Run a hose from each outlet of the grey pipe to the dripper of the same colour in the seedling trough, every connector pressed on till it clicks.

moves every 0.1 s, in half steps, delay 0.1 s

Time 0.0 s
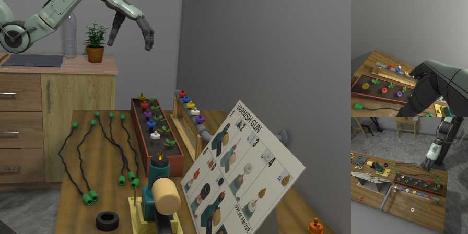C520 R464561602500600500599500485115t519487648i527625649m505626650r484626645e370561597

hold
Rm500498500
Ri497500500m500477498r500488501
Ri495500500m501448482r500451492
Ri493500499m502436455r502430465
Rm502454450r503440438
Rm502480464r504472445
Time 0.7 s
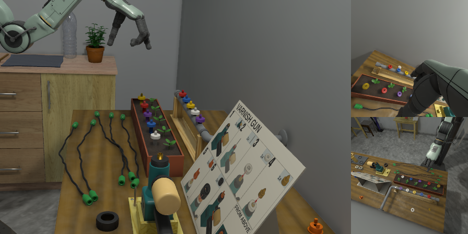C520 R464561602500600500599500485087t519487648i521622649m506563618r484563624e370561597

Rm501495486
Rm500498492r500500491
Ri500501500m500500494
Rt500503501i500497500
R500498500t500507501i500494500
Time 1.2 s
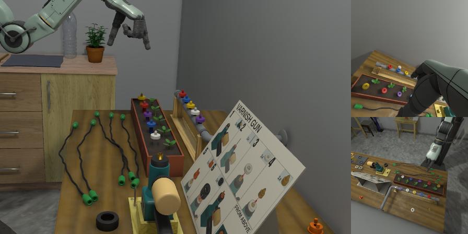C520 R464561602500600500599500485081t520487648i520621650m508553590r487548580e370561597

Rt500510501i500491500
Rt500511500i500490500
Rt500510500i500490500
Rt500510500i500489498
Rt500510500i500489492
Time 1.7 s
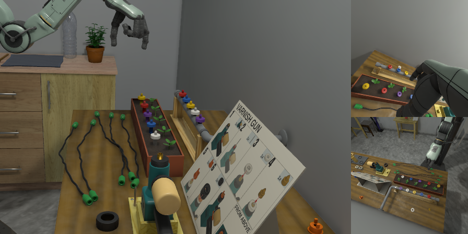C520 R464561602500600500599500485058t520502649i520606650m508553589r487548580e370561597

Rt500510495i501490486
Rt501511488i502491483
Rt501510484i502492488
Rt501507487i501491495 B500500499
Rt501507491i501491499 B500500493
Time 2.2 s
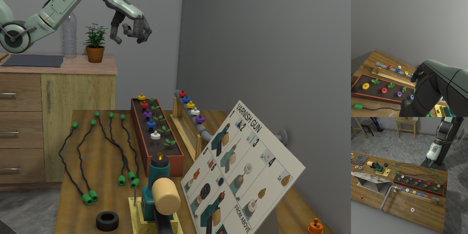C520 R464561602500600500599500485032t521519635i522588631m508553589r487548580e370561597

Rt501508495i501495500 B500500484
Rt501510498i501497500 B500500475
R499500496t499500501i500497499r500500499 B500500467
Rt500498500i500499500 B500500460
R500500497t500501499 B500500453
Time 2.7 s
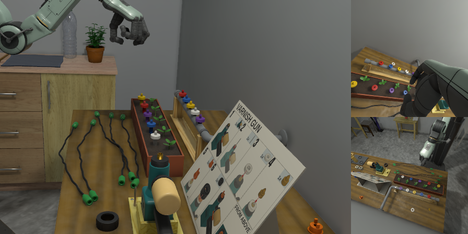C520 R464561586500600500597500477020t522528630i523580630m508553589r487548580e370561591

Rt501505499 B500500447
B500500442
Rt501504498i501495498m500500499r500500499 B500500439
R499498499t500499500i499500500m500499500r500500501 B500500437
Rt499500500i500501500r500500501 B500500436
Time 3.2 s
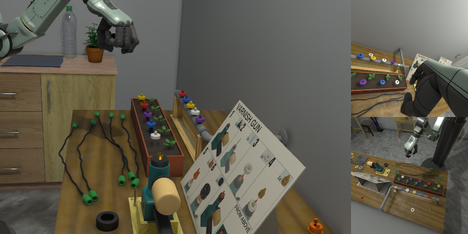C520 R458561548500600500590500456014t523533628i524578630m508553589r487548579e367561573

Rt499500501m500500501 B500500437
R500500500t500501500 B500500439
B500500441
B500500445
B500500450
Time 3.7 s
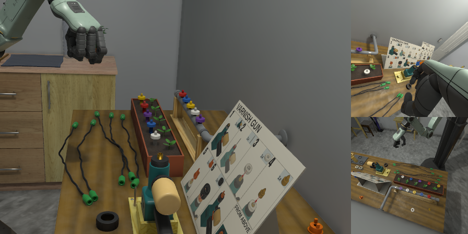C520 R442561508500600500577500436015t522532628i523581630m508553590r487548580e360561554

B500500457
B500500464
R501500501 B500500472
R503500503 B500500481
B500500490
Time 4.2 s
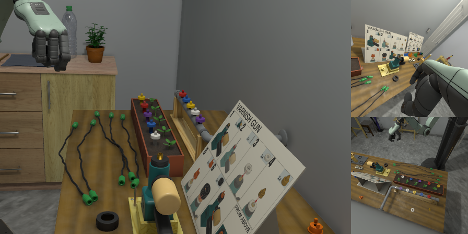C520 R429561487500600500567500426015t522532628i523581630m508553590r487548580e353561543

R501500504 B502500497
B509500500
B520500501
B530500500
R506506492 B539500500
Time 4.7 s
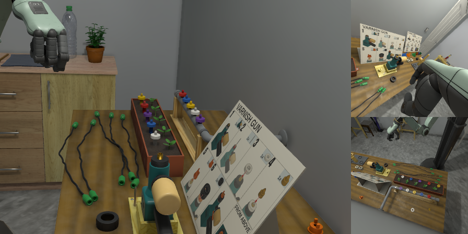C520 R431560482500600500566499425015t522532628i523581630m508553590r487548580e355561539

B547500500
B553500501
B555500500
B556500500
B556500500
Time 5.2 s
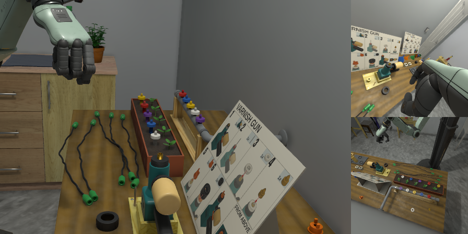C520 R450561460500600500566500425015t522532628i523581630m508553590r487548580e372561519

B554500500
B548500500
B541500500
B532500500
B523500500
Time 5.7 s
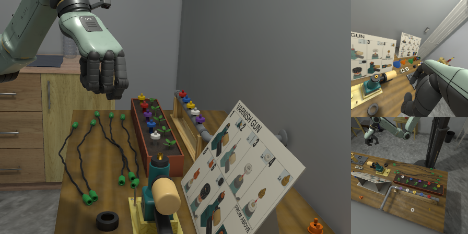C520 R468561440500600500566500425015t522532628i523581630m508553590r487548580e391561498

B512500500
hold
hold
R492502521 B500500500
R492512538
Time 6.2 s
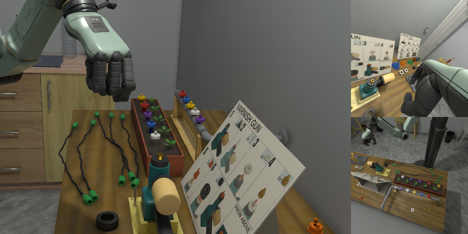C520 R470560437500600500566500425015t522532628i523581630m508553590r487548580e395561493

R491522555501498501500
R485526572503496500500
R479526586504492499500
R477528593504488499500
R479532594507486499500
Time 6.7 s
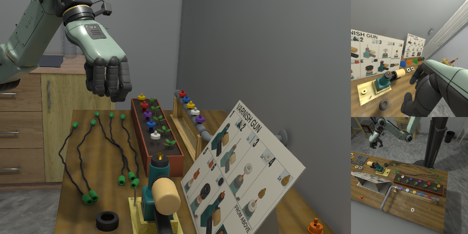C520 R466567456501600502569501428015t522532628i523581630m508553590r487548580e389568503

R479534594508484500500
R480532593510482499500
R479532594510480499500
R477532596510480499500
R479532594510482499500
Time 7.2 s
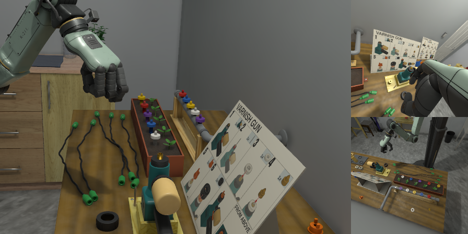C520 R461576483501600508580504441015t522532628i523581630m508553590r487548580e377577515

R480532593509482497500
R482532594509482497500
R479532594510482499500
R477532596510482499500
R479530594509482497500
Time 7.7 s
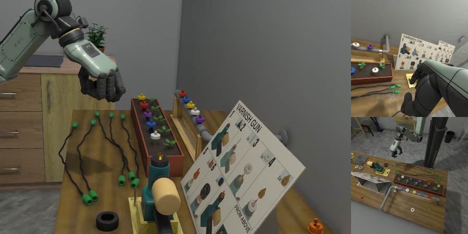C520 R455585510501599516589506456015t522532628i523581630m508553590r487548580e363582525

R480532593510482499500
R480532593510482499500
R479532594509482497500
R479530594509482497500
R479530594510482499500
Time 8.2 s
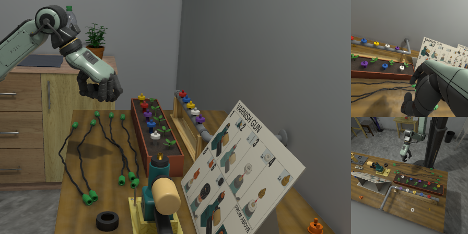C520 R449593537500597523596507472015t522532628i523581630m508553590r487548580e349584530

R479532594510482499500
R480534593510482496500
R480532593510482496500
R479532594510482499500
R482530594510482499500
